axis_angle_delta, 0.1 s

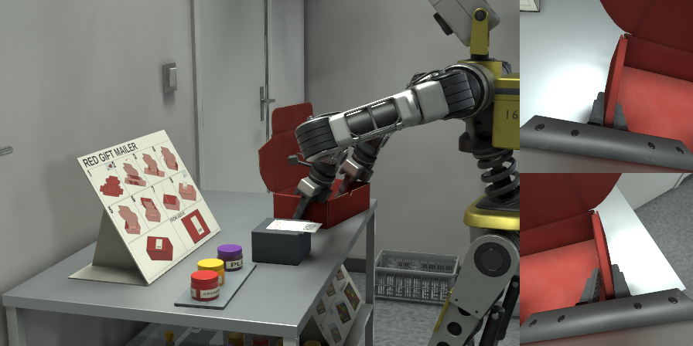R 450 -133 855, 50 -2 -87, -7 -100 -2, 21. L 470 107 845, 49 -4 -87, -7 -100 0, 9. Base. Camera -384 1809 1355, 49 -85 -20, -87 -49 -2

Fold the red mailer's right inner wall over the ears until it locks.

right position: 0.0 -0.4 -0.4; rotation: -0.91 0.00 -0.41 1.2; gripper: 1.2
left position: 0.0 0.0 -0.6; rotation: 0.14 -0.99 0.01 0.7; gripper: 0.0
base: 0.0 0.0 0.0
